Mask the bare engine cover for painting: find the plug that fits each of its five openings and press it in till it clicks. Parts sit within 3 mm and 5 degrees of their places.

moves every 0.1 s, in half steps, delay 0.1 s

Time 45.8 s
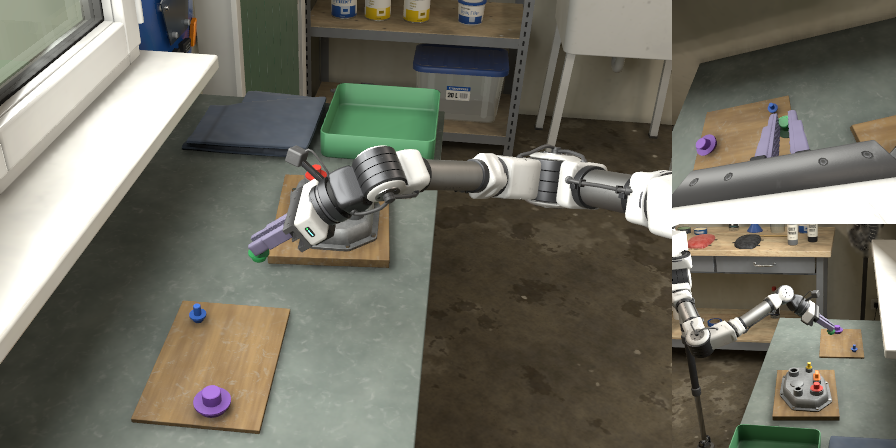C533 R470669504421560510513500599013e595661539

R583502580500520500500
R585502582500520500500
R587502581500522498500
R589502579500522498500
R590504575500522500500
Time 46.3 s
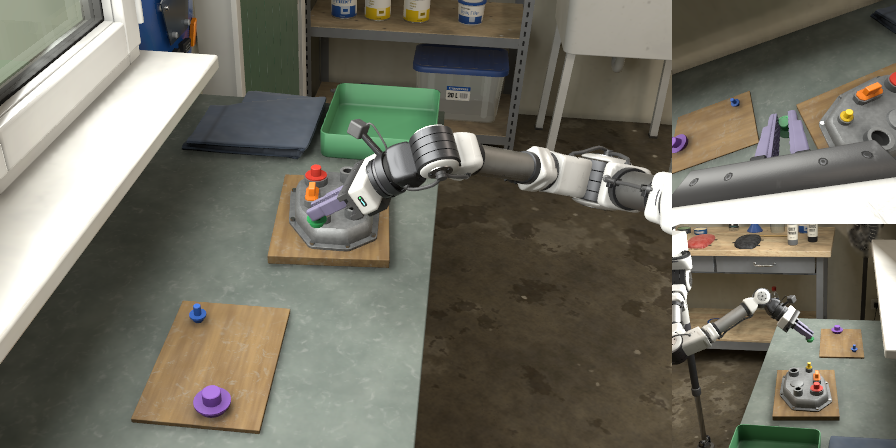C533 R493668525424560525531500595013e618666542

R589506573500522500500e591510493
R579512571500520498500
R564520568500516498500
R545522556500510500500
R529518541502506500500
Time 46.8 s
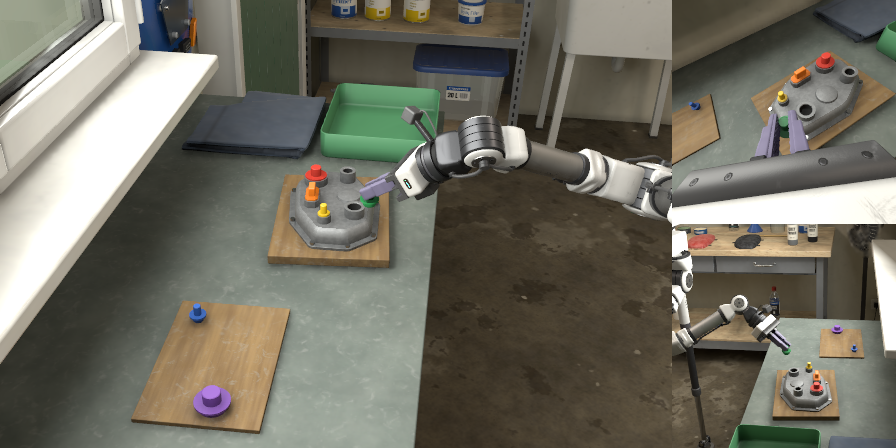C533 R513671543429560537547500588013e638670538

R515510521
R504504507500502500500
hold
hold
R483500508
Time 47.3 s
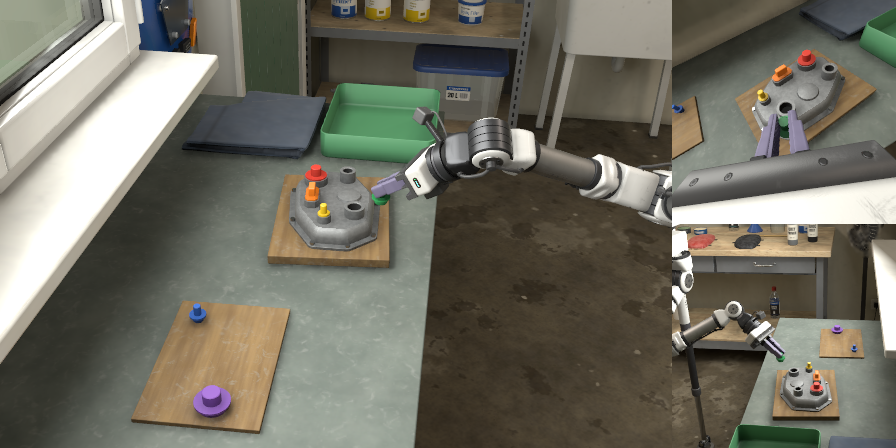C533 R516673547430560539549500587013e641670537

R465502518
R453504527
R451508527
R463516520
R478522511
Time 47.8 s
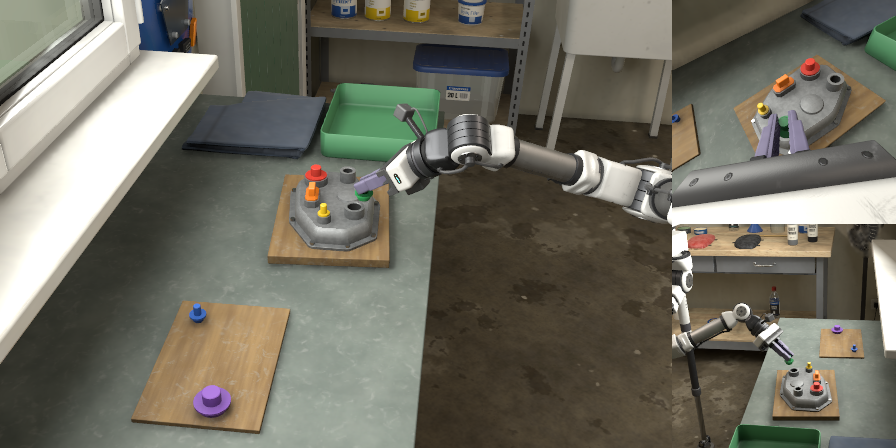C533 R506675552430560539549500587013e632669539

R491524504
R496520501
R500518500
R500518500
R500524500500500498500
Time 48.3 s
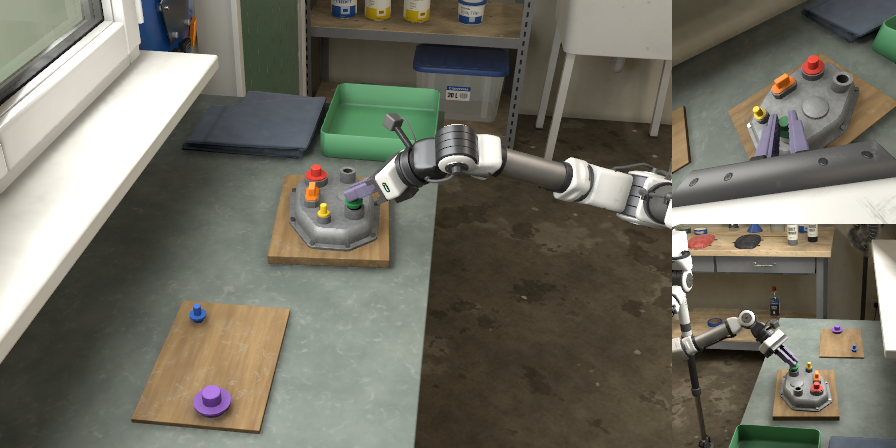C533 R505680554430560539549500587013e632672538

R500534500497500497500e502504498
R498536500495500495500
R498546500494500491500
R498548500
hold
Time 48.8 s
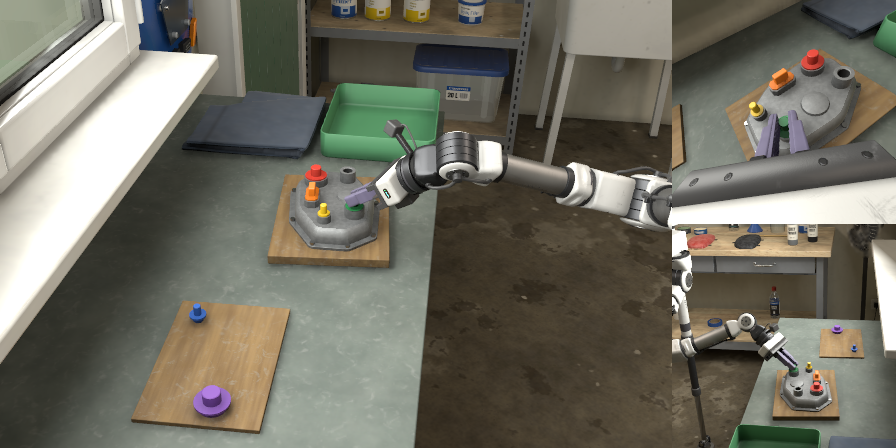C533 R505683554430560539549500587014e632673537

hold
R496530501494500493500
R498518500497500495500
R498506500497500497500
R498496500500500498500
R498494500500500500500
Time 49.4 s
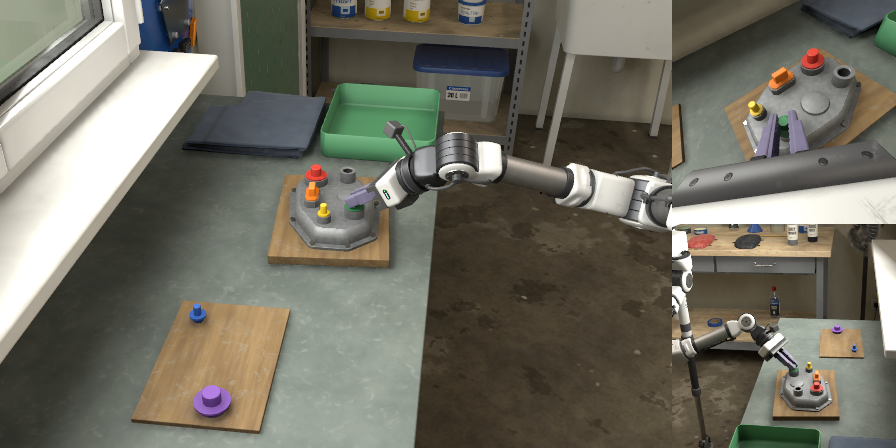C533 R505683554430560539549500587013e632673538

hold
hold
R498494500500500500516
hold
hold
hold
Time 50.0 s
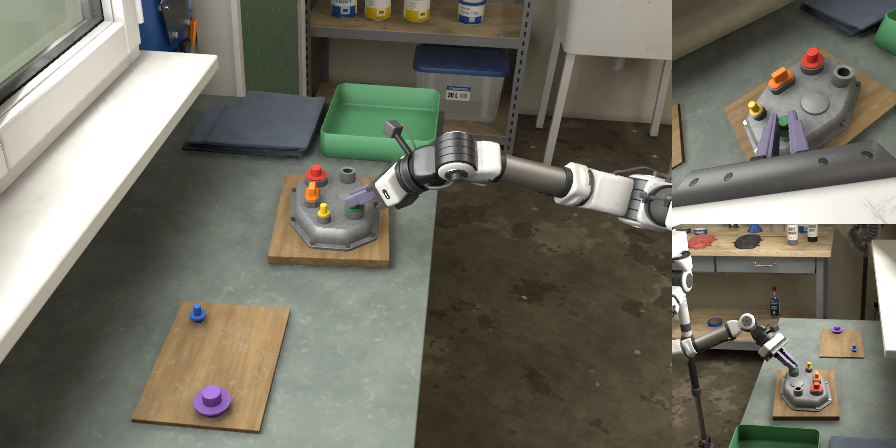C533 R505683554431560539549500587014e632673538

hold
hold
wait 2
R503480497
R505456493500498500500
R491440475500494500500
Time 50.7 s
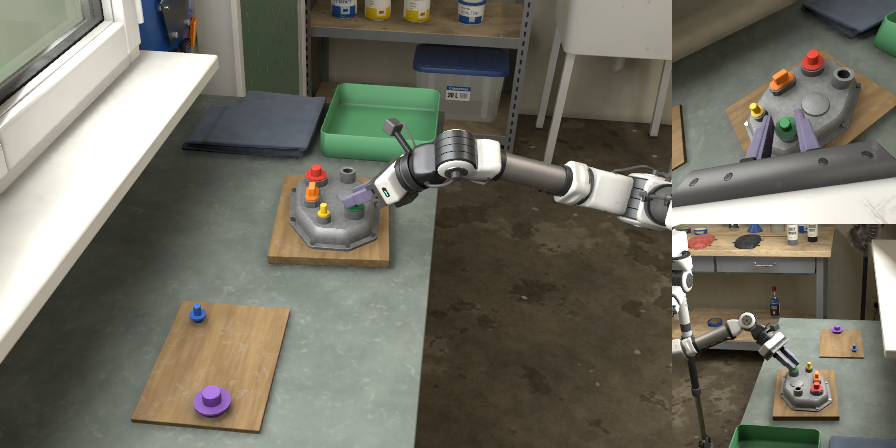C533 R505679553430560539549500587029e632670539

R468438456500490500500
R441458437500486500500
R423480427500484502505e424476510
R414496422500482502500
R413498419500480502500
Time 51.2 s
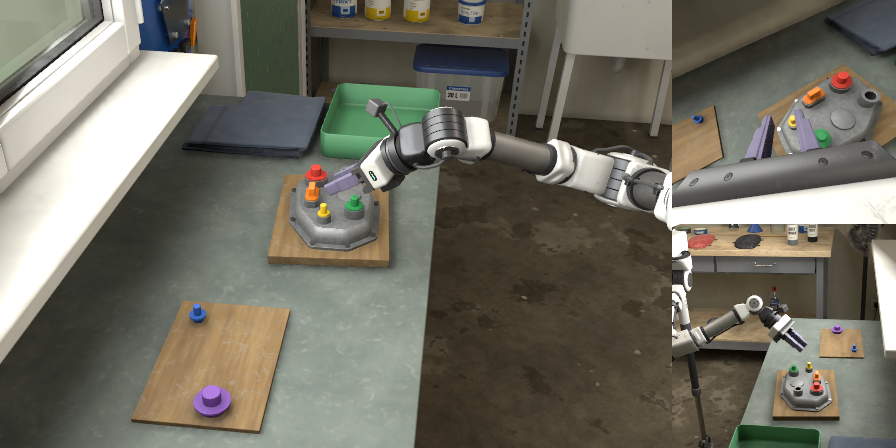C533 R492668539426560531539500592029e615663543

R415500418500480502500
R416500416500480500500
R418500415500480500500
R420500413500478502500
R424504412500478502500
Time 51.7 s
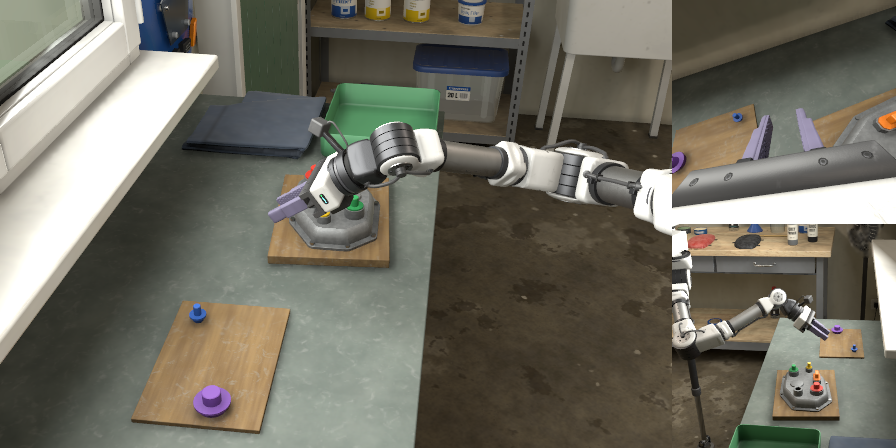C533 R469668518422560517522500598034e593660539

R428514413500478502500e431490476
R434540422500480502500
R439564437498484502500
R446578450498488502500
R455576461500492502500
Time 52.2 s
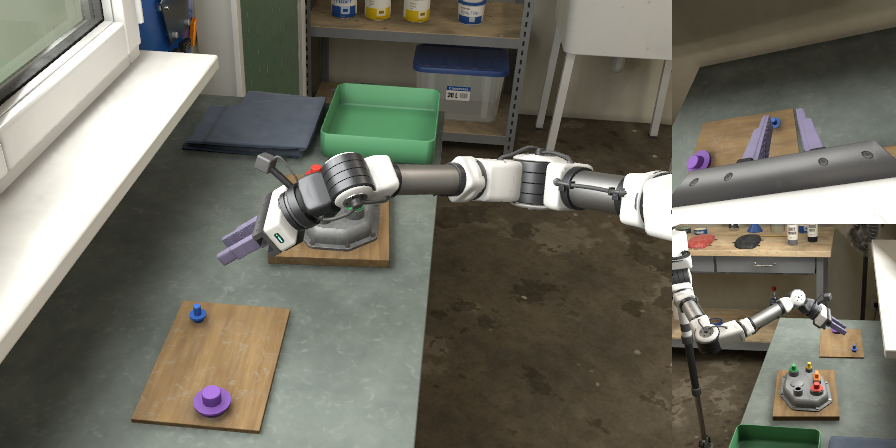C533 R451678498419559503504500600034e579663531

R467562472500496500500
R478542482500498500500
R488522492
hold
hold
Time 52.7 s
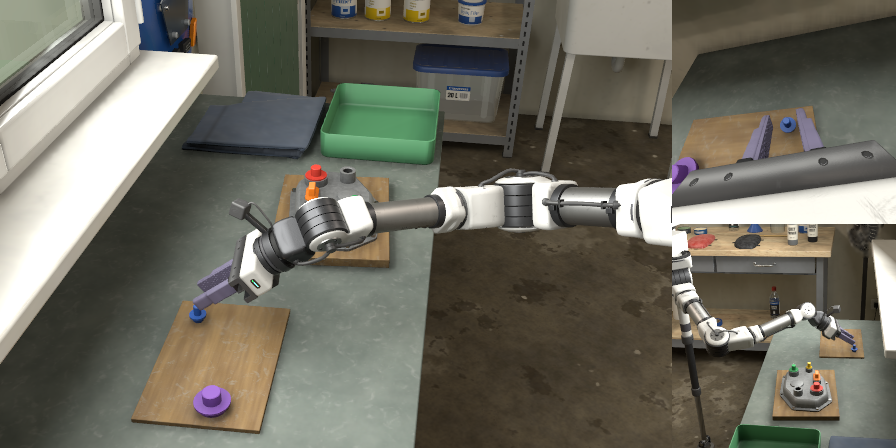C533 R444690492419558501501500600034e575667527

hold
R490512500
R482524500500500500488
R484530499
R492526502
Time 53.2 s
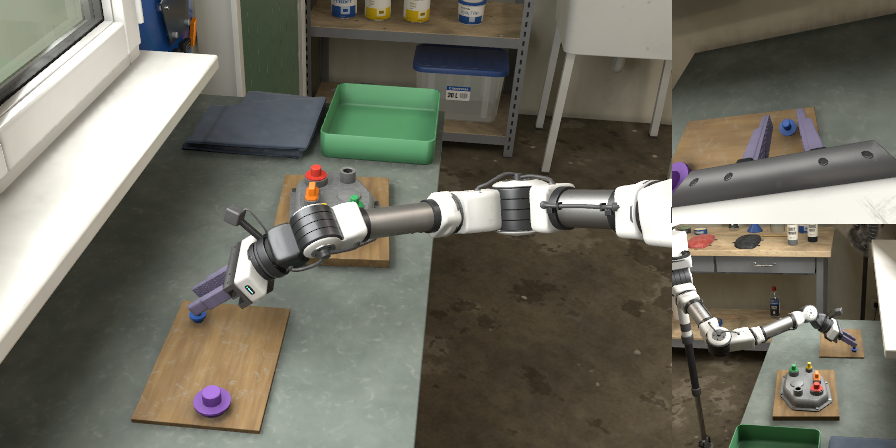C533 R442694493419558501501500600033e573668525

R498516500
hold
hold
R500500500500500500478
hold
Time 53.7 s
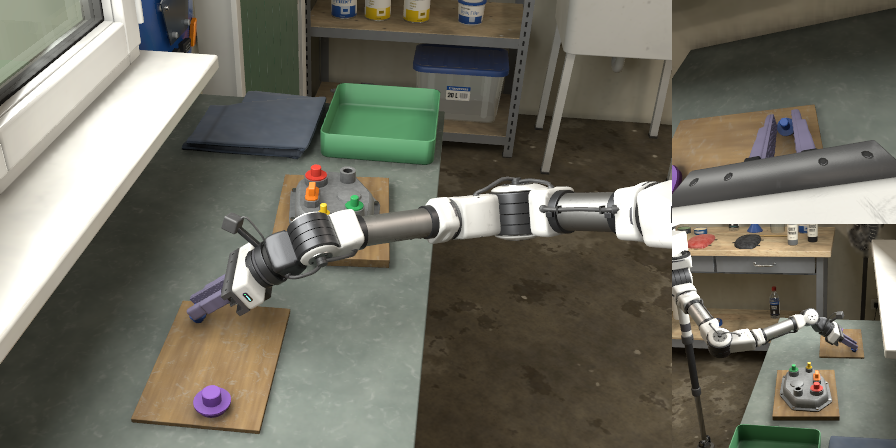C533 R442696493419558501501500600011e573669525

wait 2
R500498500
R500480500
R500460500e494474511
R500452500
R500456500
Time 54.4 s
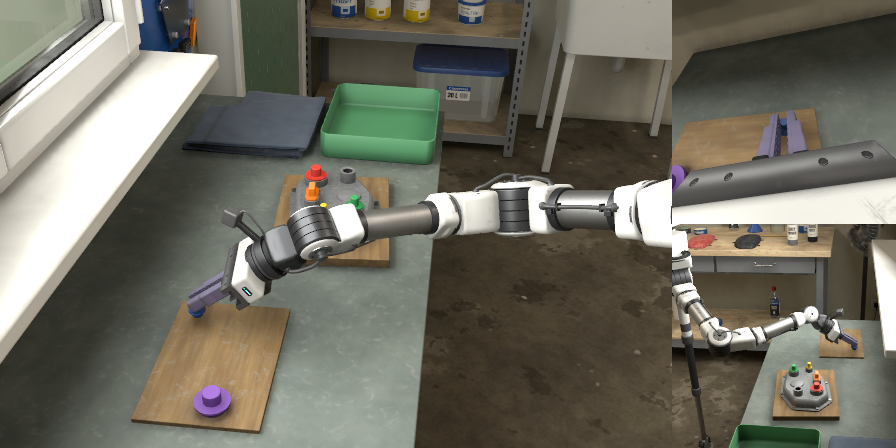C533 R441691493419558501501500600010e572665526

R500474498
hold
R500500500
hold
R502496502
R508482510500502500500
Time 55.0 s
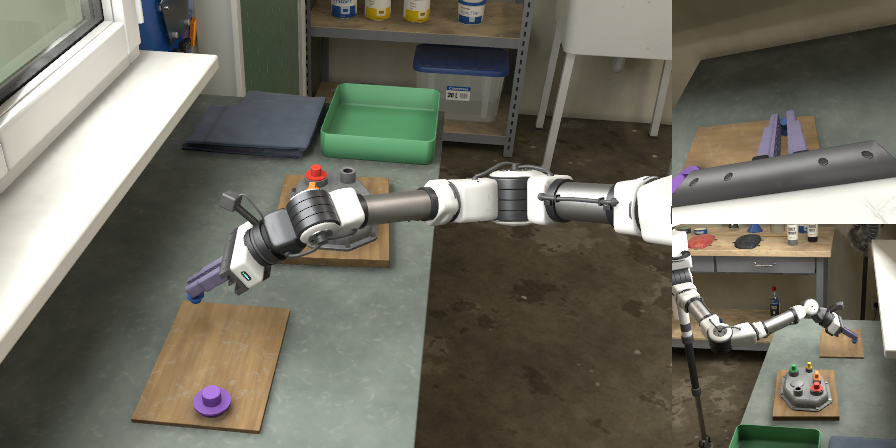C533 R441686493419558501501500600010e572663527

R517464523500504500500
R531448538500508500500
R542436550500510500500
R553436566500514500500
R564448576500516500500
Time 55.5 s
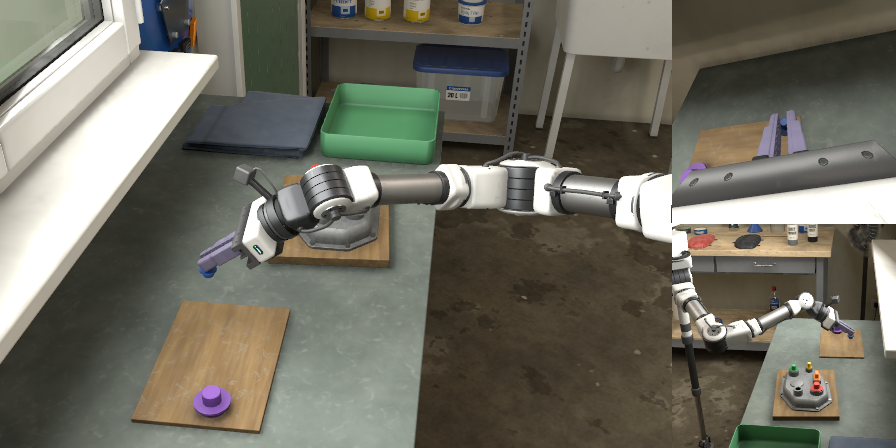C533 R447676500419558505506500600010e577660531

R570470585500518500500e565492535
R572490589500518498500
R573500591500520498500
R573502591500520500500
R573500593500520500500
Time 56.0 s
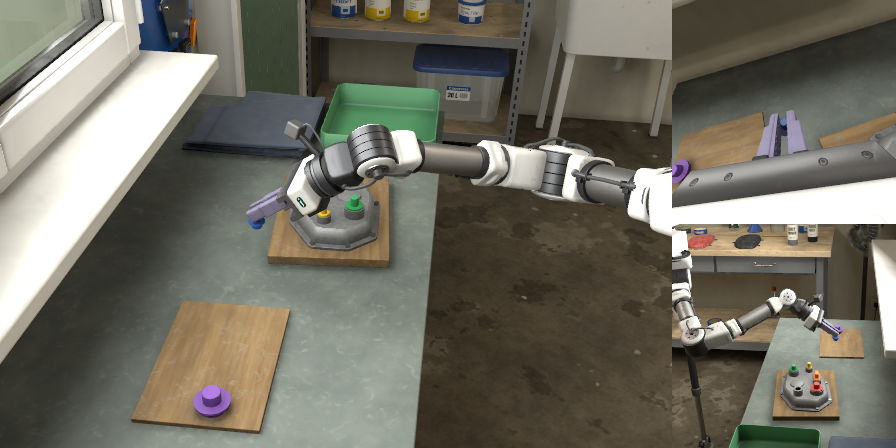C533 R466668522421558518522500598010e594660540

R575500592500520500500
R577500590500520500500e574506511
R577502590500520498500e573504509
R579500589500520498500e573504505
R580500585500520500500e571508499
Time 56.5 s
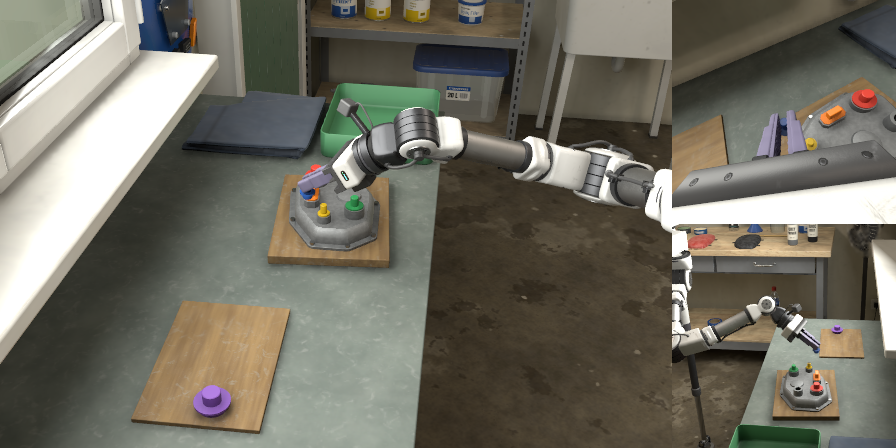C533 R488668548426558533541500591010e618663543

R580502585502522500500e567508496
R578506585502522500500e564510492
R567512584500518500500e558508492
R556516580500514500500
R540516563500510500500
